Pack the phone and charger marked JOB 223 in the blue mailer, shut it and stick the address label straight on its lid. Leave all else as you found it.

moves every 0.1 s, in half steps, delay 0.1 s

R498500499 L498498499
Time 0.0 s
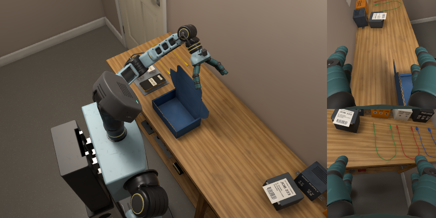C555 R556752276573566517540478411112t519434631i519566631m481566631r481434631e460768267 L546731448544560433412515455112t519566631i519434631m481434631r481566631e462747483

B498504502
B493513507
L494500503 B487526513
B481538519
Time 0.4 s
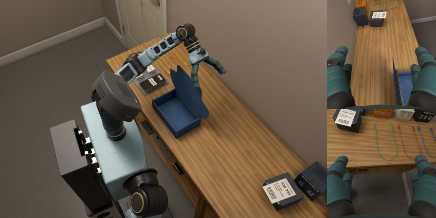C555 R555753281573566519542479412112t519434631i519566631m481566631r481434631e457768272 L541731452545560434413515454112t519566631i519434631m481434631r481566631e455747488

B476546523
R491494507 B473551525
B472552526
B473549525
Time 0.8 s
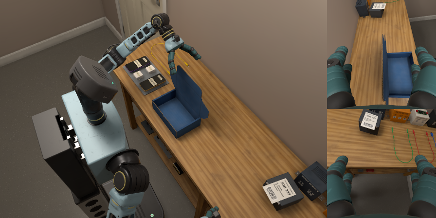C555 R540752306572566524548478415112t519434631i519566631m481566631r481434631e445768289 L513732477551560438417515447112t519566631i519434631m481434631r481566631e426747504

B477543522
B482535518
B488524512
B495511506
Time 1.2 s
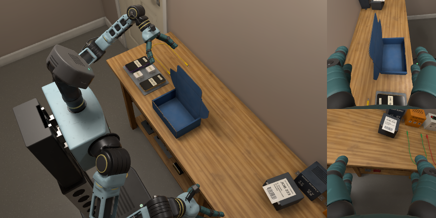C555 R528751323570566528553478418112t519434631i519566631m481566631r481434631e435768300 L492731492554559440420515442112t519566631i519434631m481434631r481566631e405747514

hold
hold
hold
hold
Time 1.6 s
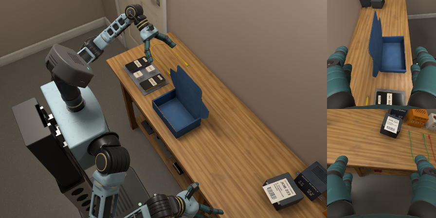C555 R530752323570566528553478418112t519434631i519566631m481566631r481434631e435768300 L493732491554560441420515442112t519566631i519434631m481434631r481566631e404747514

hold
hold
hold
hold
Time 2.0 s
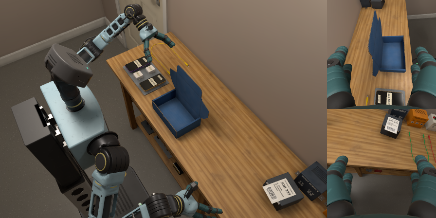C555 R529752323570566528553478418112t519434631i519566631m481566631r481434631e435768300 L492732492554560441420515442112t519566631i519434631m481434631r481566631e404747514

hold
R500498507503498500500
R506498525508492499500
R515498549514484498500e528510503
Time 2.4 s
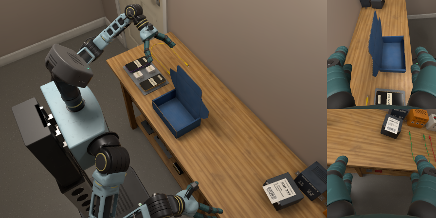C555 R530752325569565530555480419112t519434631i519566631m481566631r481434631e436768300 L492731492554560441420515442112t519566631i519434631m481434631r481566631e404747514

R522496574522476497500e541516506
R526490598528470496500e555520507
R524484621534462498500e567520508
R520474643538456499500e579516512
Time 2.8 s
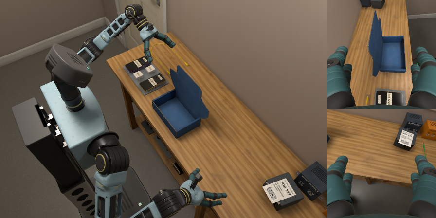C555 R535750342563558552568491427112t519434631i519566631m481566631r481434631e445771301 L493732492554560441420515442112t519566631i519434631m481434631r481566631e404747514

R510466658540450500500e589514518
R499460670540444503500e598508519
R488456672538442506500e607506528
R482458659530442507500e613502540
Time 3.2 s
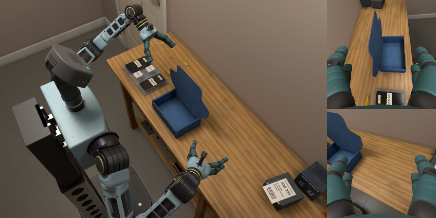C555 R536744373539542582588508453112t519434631i519566631m481566631r481434631e463772304 L493732492554560441420515442112t519566631i519434631m481434631r481566631e404747514

R477462646518444506500e616498553
R473466635507446500500e615488560
R468468629498448499500e614474561
R464472621491448496500e611460559
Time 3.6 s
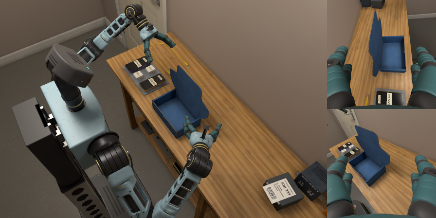C555 R532738396512537592598513482112t519434631i519566631m481566631r481434631e479772311 L493732492554560441420515442112t519566631i519434631m481434631r481566631e404747514

R463478608483452492500e606444555
R467486593476458489500e595432550
R473494575471464488500e585422544
R482500559467472487500e573414536
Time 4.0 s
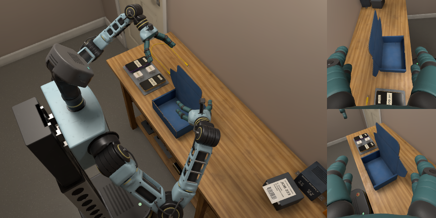C555 R526735416487548587599509510112t519434631i519566631m481566631r481434631e498762321 L493732492554560441420515442112t519566631i519434631m481434631r481566631e404747514

R494504541465480486500e561410526
R507508523462486487500e550406520
R520510507462494487500e537410511
R529508495465500486500e526416505
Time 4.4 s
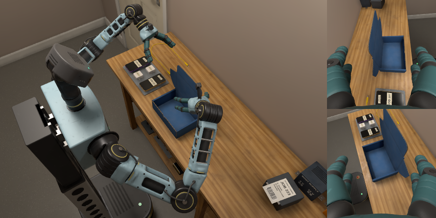C555 R525737423481567571597505522112t519434631i519566631m481566631r481434631e510746326 L493732492554560441420515442112t519566631i519434631m481434631r481566631e404747514

R535506484470504487500e517422498
R539502475473506489500e511432498
R540500470474508491500e506436495
R539498469478510493500e504446495
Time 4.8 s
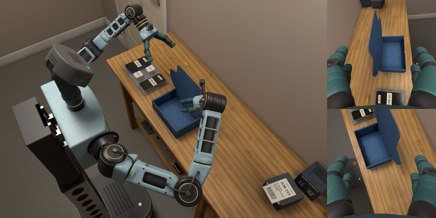C555 R532739420487581557598502519112t519434631i519566631m481566631r481434631e514732326 L492732492554560441420515442112t519566631i519434631m481434631r481566631e404747514

R535496471482510494500e500456493
R528496473486510495500e499470494
R521496479491508496500e500476497 Le503496500
R514496485e500488500
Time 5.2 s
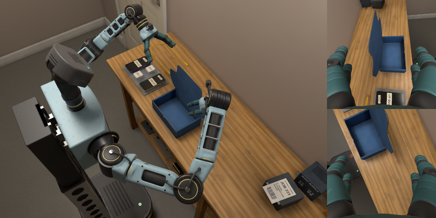C555 R538739415493587548599501513112t519434631i519566631m481566631r481434631e514723325 L493731492554560441420515442112t519566631i519434631m481434631r481566631e404747514

R506498492497502498500e500490503
R500498497e502498504
Re502498507
hold
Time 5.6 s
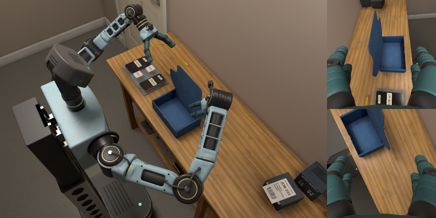C555 R540738413495588547599500512112t519434631i519566631m481566631r481434631e514721324 L493732492554560441420515442112t519566631i519434631m481434631r481566631e404747514

hold
R494498498t500503500i500497500m500497500r500503500 L494504505499496502500t500497500i500504500m500504500r500496500
R492498497502500501500t500512500i500488500m500488500r500512500 L488512513499490504500t500488500i500512500m500512500r500488500
L479522524500482507500t500488500i500512500m500512500r500488500
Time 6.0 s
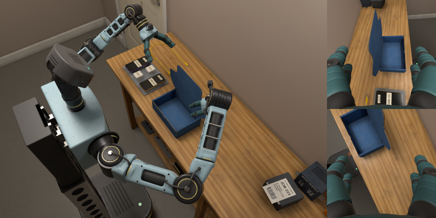C555 R540738413495588547599500512112t519436631i519564631m481564631r481436631e514721324 L492732492554560441421515441112t519564631i519436631m481436631r481564631e404747514

Rt500511500i500489500m500489500r500511500 L472532534500476510500t500493500i500506500m500506500r500494500
Rt500511499i500490499m500490499r500510499 L464542548500468513500t500492501i500513502m500513502r500487502
Rt500511500i500489500m500489500r500511500 L460548555499462514500t500498500i500503500m500503500r500497500
Rt500511500i500489500m500489500r500511500 L458552559498460516500t500491501i500514501m500514501r500486501
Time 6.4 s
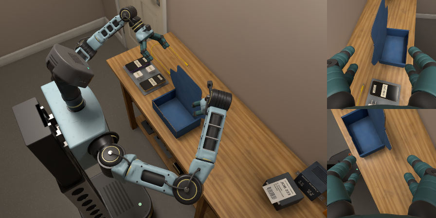C555 R539738413494588547599500512080t519453631i519549631m481549631r481451631e514722324 L487740501560564453433509426086t519551632i519450632m481450632r481550632e391748515

Rt500512500i500488500m500488500r500512500 L455554559499460517500t500501499i500498499m500498499r500502499
Rt500512500i500489500m500489500r500511500 L455554559499460517500t500492500i500511500m500511500r500489500
Rt500512500i500489500m500489500r500511500 L458554559499458517500t500504499i500494499m500494499r500506499
Rt500512500i500488500m500488500r500512500 L458552559499458517500
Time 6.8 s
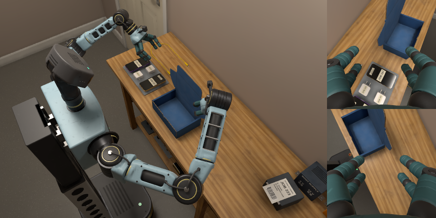C555 R539738413494588547599500512054t519467631i519537631m481537631r481463631e514722324 L479750513564570468454502411075t519547632i519455632m481455632r481545632e377746515

Rt500512500i500488500m500488500r500512500 L458552559499458517500
Rt500505500i500488500m500488500r500512500 L456554557499460517500
Rt500505500i500494500m500494500r500506500 L458554559499458517500
Ri500494500m500494500r500506500 L458554559499458517500e463476492
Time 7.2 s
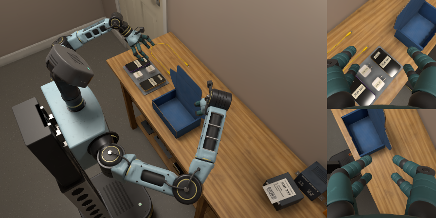C555 R539738413494588547599500512033t519476631i519525631m481525631r481475631e514722324 L473759523563576482475498403088t519552631i519448631m481448631r481552631e369742514

Rt500506499i500493498m500493498r500507498 L458552559499458517500
Rt500501500i500498500m500498500r500502500 L456554557499460517500
Ri500499500m500499500r500501500 L458554559499460517500
L457554560499458517500
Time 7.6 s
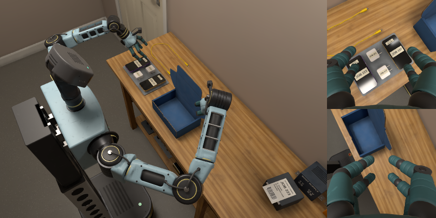C555 R539738413494588547599500512024t519480631i519520631m481520631r481480631e514721324 L465769534557582497502495400088t519552631i519448631m481448631r481552631e362737513

L458554559499458517500
L460556555499458517500
L467562553499458517500
L481576548499460517500
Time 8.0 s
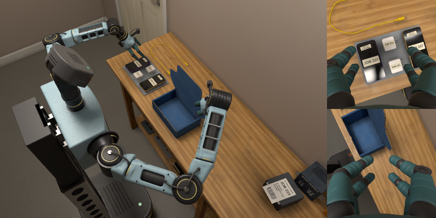C555 R539738413494588547599500512026t519479631i519521631m481521631r481479631e514721324 L458781547545588511532496405088t519552631i519448631m481448631r481552631e361736513

L498588539501462516500
L512584524500468513500
L516566512503478510500
L513538502501488506500
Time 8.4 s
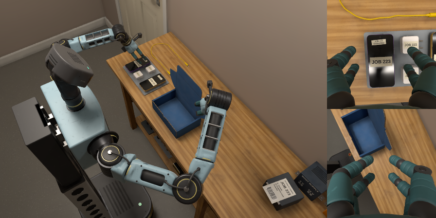C555 R539738414494588547599500512026t519479631i519521631m481521631r481479631e514721324 L458795553535592518549498413088t519552631i519448631m481448631r481552631e367745513

hold
L500502497
hold
hold
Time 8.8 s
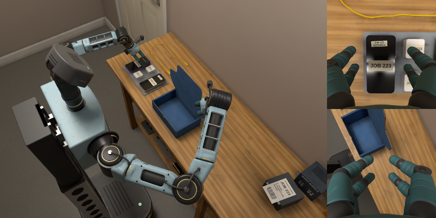C555 R539738413494588547599500512026t519479631i519521631m481521631r481479631e514721324 L459799554533592520552500415088t519552631i519448631m481448631r481552631e370749512

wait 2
R498500496 L500498497
L498496496
hold
R497498498
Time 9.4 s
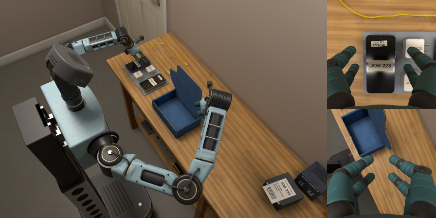C555 R539738413494588547599500512026t519479631i519521631m481521631r481479631e513721324 L459798553533592520552500415088t519552631i519448631m481448631r481552631e370749512

hold
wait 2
L498512499t500497500i500503500m500503500r500497500
L497526498t500491501i500513501m500513501r500487501
L497536498502498501500t500497500i500504500m500504500r500496500
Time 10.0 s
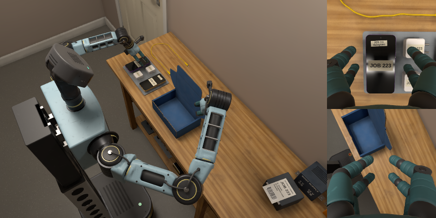C555 R539738413494588547599500512026t519479631i519521631m481521631r481479631e513721324 L459800553533592520552500415083t519550631i519451632m481451632r481549632e370749512

L496538499t500489500i500516500m500516500r500484500
L496536499t500503499i500496499m500496499r500504499
L496532499t500503500
L497522498m500492499r500508499
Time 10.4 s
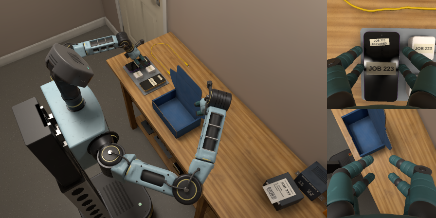C555 R539738413494588547599500512026t519479631i519521631m481521631r481479631e513721324 L458806553532592521553500415071t519545631i519458632m481456632r481543632e370751511

L498510499501500498500
Lm500498500
hold
hold
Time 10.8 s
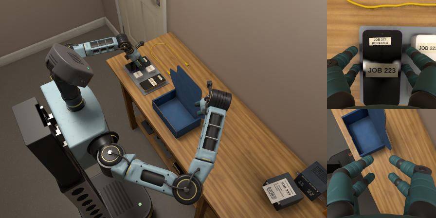C555 R539738413494588547599500512026t519479631i519521631m481521631r481479631e513721324 L458809554533592521553500415082t519549631i519451631m481451631r481549631e370752511

Lt500495500i500506500m500506500r500494500
Lt500489500i500512500m500512500r500487500
Lt500489500i500512500m500512500
Lt500489500i500512500m500512500r500487500
Lt500499500i500504500m500505500r500495500
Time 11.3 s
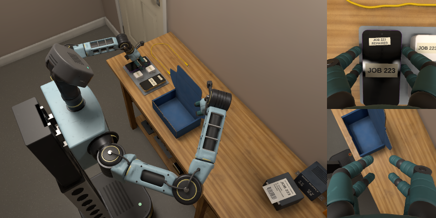C555 R539738413494588547599500512026t519479631i519521631m481521631r481479631e513721324 L458808553533592521553500415065t519541631i519460631m481458631r481543631e370752511

Lt500492499i500514499m500517499r500483499
Lt500485497i500525495m500529495r500471495
Lt500482497i500527494m500533494r500467494
Li500524494
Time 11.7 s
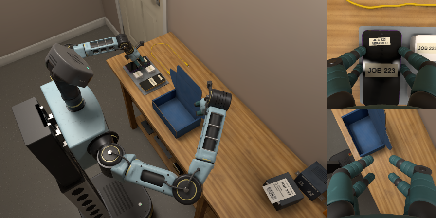C555 R539738413494588547599500512026t519479631i519521631m481521631r481479631e513721324 L458808554533592521553500415050t519534631i519467631m481459631r481542631e370752511

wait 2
L498472496499502502500
L493442492499504502500e492480507
L483414479500516500500e471456508
L469404464500530500500
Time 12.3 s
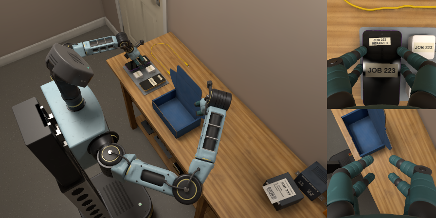C555 R539738413494588547599500512026t519479631i519521631m481521631r481479631e513721324 L458804553533592521552500415050t519534631i519467631m481460631r481541631e369750512

L466406449500540500500
L473412439500544500500e458366509
L494432425500546500500
L515450414499546502500
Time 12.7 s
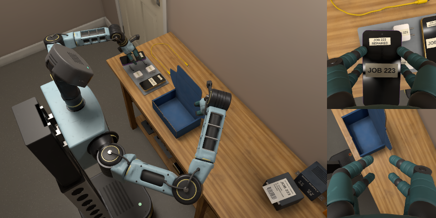C555 R539738413494588547599500512026t519479631i519521631m481521631r481479631e513721324 L453787544537592513530501405050t519534631i519467631m481460631r481541631e359726513

L538472403497544500500
L555486398497542500500
L565494394498540499500
L572498392500540500500
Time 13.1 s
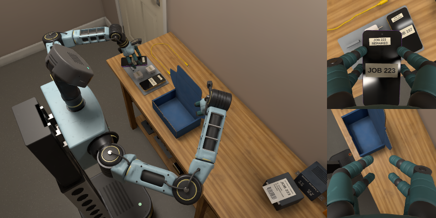C555 R539738413494588547599500512026t519479631i519521631m481521631r481479631e513721324 L460782526539592502503500400050t519534631i519467631m481460631r481541631e365741513

L574500393500540500500
L574500393500540500500
L573500394498540499500
L570500395498540499500
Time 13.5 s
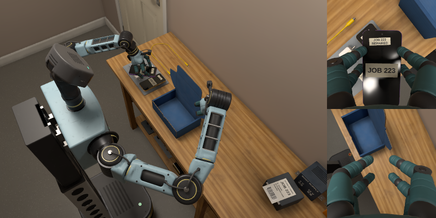C555 R539738413494588547599500512026t519479631i519521631m481521631r481479631e513721324 L472783509538592493481501402050t519534631i519467631m481460631r481541631e377751513

L570500395498540499500
L570502395498538499500
L571502396500538497500e603528470
L571502396501538498500e602522465
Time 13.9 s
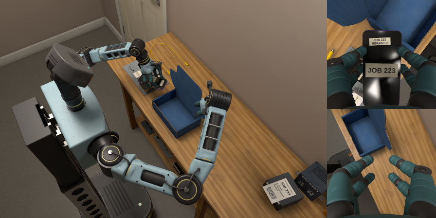C555 R539738413494588547599500512026t519479631i519521631m481521631r481479631e513721324 L487783487534592482454500411050t519534631i519467631m481460631r481541631e399759509

L571500396500540500500e603514460
L569500396500538500500
L569500399498538499500
L564502406498536499500
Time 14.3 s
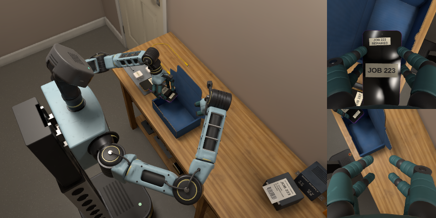C555 R539738413494588547599500512026t519479631i519521631m481521631r481479631e513721324 L499784471529593476436500423050t519534631i519467631m481460631r481541631e414761503

L550502425498528499500
L534500445498520499500
L521500466500512497500
L514498478500508497500
